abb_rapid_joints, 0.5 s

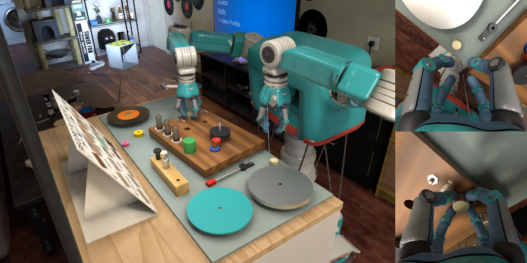R joints 100 47 -75 105 -79 89 70, 441 -106 59, 1 0 -100, -99 -16 -1, 25, tips 0 -18 122, 19 0 122, 0 20 122, -19 0 122. L joints 100 80 -60 133 -62 95 84, 325 240 136, 0 -1 -100, 100 9 0, 32, tips 0 23 123, 22 0 123, 0 -22 123, -23 0 123. Torso joints 275. Base. Camera 823 894 584, -33 -81 -49, -91 41 -6
T_ROB_R: MoveAbsJ [100.5,46.9,-74.8,104.6,-79.2,89.0,69.9], vmax, fine, tool0;
T_ROB_R: g_MoveTo 24.6;
T_ROB_R: Set_thumb [0.0,-18.4,122.0];
T_ROB_R: Set_index [18.9,0.0,122.0];
T_ROB_R: Set_middle [0.0,19.6,121.9];
T_ROB_R: Set_ring [-19.1,0.0,121.9];
T_ROB_L: MoveAbsJ [99.7,79.6,-60.1,133.1,-62.0,95.0,83.8], vmax, fine, tool0;
T_ROB_L: g_MoveTo 31.5;
T_ROB_L: Set_thumb [0.0,22.5,123.0];
T_ROB_L: Set_index [22.2,0.0,122.8];
T_ROB_L: Set_middle [0.0,-22.4,123.1];
T_ROB_L: Set_ring [-22.8,0.0,123.3];
Set_torso [275.3];
Set_base [0.0,0.0,0.0];

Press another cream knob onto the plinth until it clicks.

T_ROB_R: MoveAbsJ [103.4,51.5,-72.4,98.2,-74.9,94.4,66.8], vmax, fine, tool0;
T_ROB_R: g_MoveTo 27.5;
T_ROB_R: Set_thumb [0.0,-21.0,122.5];
T_ROB_R: Set_index [20.4,0.0,122.5];
T_ROB_R: Set_middle [0.0,20.5,122.4];
T_ROB_R: Set_ring [-21.5,0.0,122.7];
T_ROB_L: MoveAbsJ [91.2,80.7,-63.7,139.0,-71.9,88.7,86.3], vmax, fine, tool0;
T_ROB_L: g_MoveTo 32.0;
T_ROB_L: Set_thumb [0.0,22.8,123.1];
T_ROB_L: Set_index [22.6,0.0,123.2];
T_ROB_L: Set_middle [0.0,-22.9,123.5];
T_ROB_L: Set_ring [-22.3,0.0,123.6];
Set_base [-0.1,0.0,0.0];
